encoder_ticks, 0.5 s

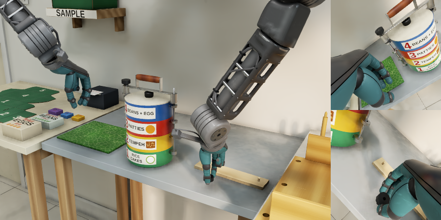R joints -26 41 -71 75 -85 -44 131, -4 -240 798, 0 0 -100, 97 26 0, 22, tips 15 27 124, 24 64 126, 6 64 125, -10 41 62. L joints -37 43 -85 105 -74 -77 116, -99 140 972, 0 0 -100, -100 0 0, 16, tips 15 -31 124, 24 -62 125, 6 -62 125, -10 -40 66. Torso joints 675. Base. Camera -814 -603 1294, 80 50 -33, 53 -85 0
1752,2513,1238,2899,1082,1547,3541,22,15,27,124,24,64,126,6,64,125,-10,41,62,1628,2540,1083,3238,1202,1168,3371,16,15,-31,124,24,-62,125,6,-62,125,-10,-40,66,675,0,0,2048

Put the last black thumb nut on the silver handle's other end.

1644,2632,1284,3255,1276,1400,3338,7,15,34,123,23,59,125,6,63,125,-10,41,60,1628,2540,1083,3238,1202,1168,3371,16,15,-31,125,25,-62,125,6,-62,125,-10,-40,66,675,0,0,2048
